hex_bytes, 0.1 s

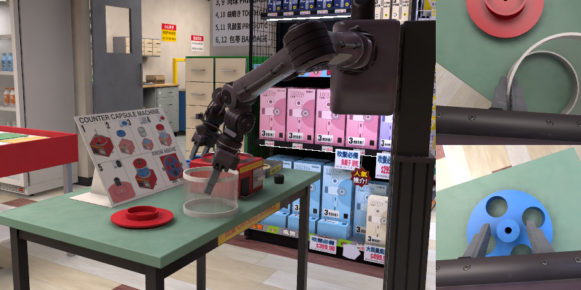R -81 375 2002, -36 86 35, 70 0 71, 55. L -24 334 1298, -40 92 0, 0 0 100, 4. Base. Camera 420, 0 16 99, 100 -1 0

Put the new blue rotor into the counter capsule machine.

7EF80081D8008008007F6800800800800800800FFF800800800
